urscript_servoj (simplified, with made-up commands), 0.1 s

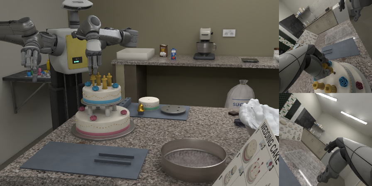R joints 76 97 -69 102 -142 55 -105, 686 -563 322, 49 -29 -82, 71 -41 57, 89, tips 10 -2 134, 26 103 135, 7 104 135, -11 44 71. L joints 96 5 -62 74 57 -80 60, 648 -275 284, 0 0 -100, -88 47 0, 10, tips 16 -34 134, 26 -58 136, 7 -62 135, -11 -47 60. Torso joints 732. Base. Camera 1792 -1015 547, -72 65 -26, 67 74 -1
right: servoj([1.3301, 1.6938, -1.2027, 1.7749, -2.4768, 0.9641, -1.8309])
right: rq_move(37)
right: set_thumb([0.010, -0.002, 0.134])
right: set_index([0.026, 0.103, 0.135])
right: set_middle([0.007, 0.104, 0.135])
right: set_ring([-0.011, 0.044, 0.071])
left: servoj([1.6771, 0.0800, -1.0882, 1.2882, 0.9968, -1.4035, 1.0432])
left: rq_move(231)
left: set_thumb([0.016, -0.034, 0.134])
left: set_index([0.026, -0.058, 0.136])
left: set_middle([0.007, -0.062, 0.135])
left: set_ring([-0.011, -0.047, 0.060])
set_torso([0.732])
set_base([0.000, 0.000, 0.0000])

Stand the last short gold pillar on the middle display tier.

right: servoj([1.3318, 1.6941, -1.2020, 1.7741, -2.4742, 0.9647, -1.8339])
right: set_thumb([0.010, -0.001, 0.134])
left: servoj([1.6734, 0.0891, -1.1144, 1.3025, 1.0014, -1.3855, 1.0601])
left: rq_move(255)
left: set_thumb([0.012, -0.045, 0.131])
left: set_index([0.025, -0.052, 0.134])
left: set_middle([0.006, -0.057, 0.133])
left: set_ring([-0.011, -0.046, 0.061])
set_torso([0.731])
